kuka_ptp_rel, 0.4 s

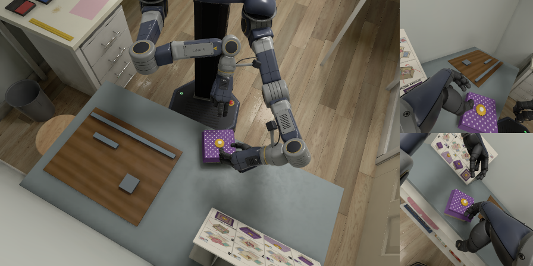R joints -15 96 -84 89 59 -103 98, 396 152 144, 0 0 -100, 100 1 0, 64, tips 15 8 124, 24 86 125, 6 86 125, -10 40 66, -22 39 59. L joints 24 78 -19 31 78 -108 -22, 593 200 186, -49 -51 -70, -72 69 0, 28, tips 15 -26 124, 24 -69 125, 6 -68 125, -10 -40 66, -21 -39 60. Torso joints 473. Base. Camera 951 170 1020, -43 -9 -90, -22 98 1

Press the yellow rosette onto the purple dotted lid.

R: PTP_REL {A1 -0.17, A2 0.35, A3 -0.15, A4 0.74, A5 0.50, A6 -0.48, A7 0.83}
R: GRIP(64.5)
L: PTP_REL {A1 0.01, A2 -0.08, A3 0.00, A4 0.09, A5 0.00, A6 0.01, A7 0.01}
L: GRIP(27.9)
